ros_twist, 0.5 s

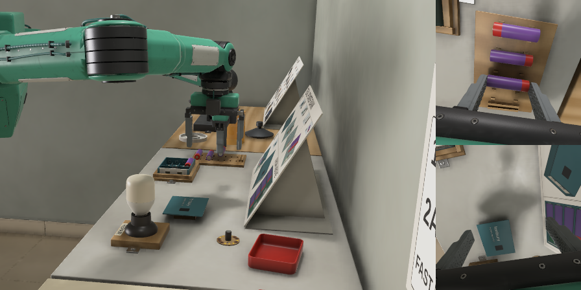R 595 -274 152, 0 0 -100, 92 -39 0, 110. L 717 66 49, 1 1 -100, 42 91 1, 64. Camera 265 -1423 460, 27 93 -25, 96 -28 2

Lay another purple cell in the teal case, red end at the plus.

right_twist: {linear: {x: 0.000, y: 0.000, z: 0.000}, angular: {x: 0.00, y: 0.00, z: 0.00}}
right_gripper: {position: 0.110}
left_twist: {linear: {x: -0.074, y: -0.044, z: 0.066}, angular: {x: 0.00, y: 0.01, z: -1.53}}
left_gripper: {position: 0.054}
